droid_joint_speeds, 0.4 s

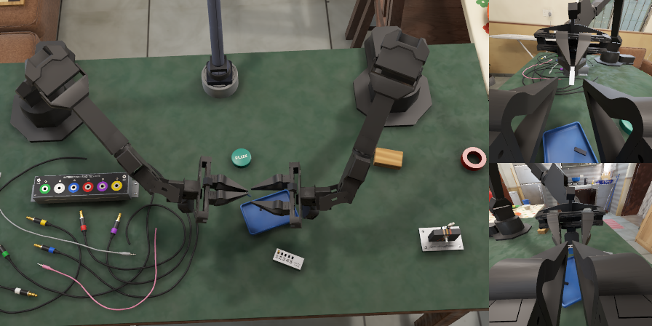R joints 45 30 91 108 43 56, 398 51 157, 6 98 -21, 100 -6 -1, 5. L joints 28 25 108 102 67 46, 401 82 142, -6 -99 -13, -100 6 0, 31. Camera 932 60 1441, -43 0 -90, 4 100 -2

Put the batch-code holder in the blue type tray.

[0.00, 0.00, 0.00, 0.00, 0.00, 0.00, 1.00, -0.24, 0.10, -0.30, -0.66, 0.16, 0.33, 0.32]
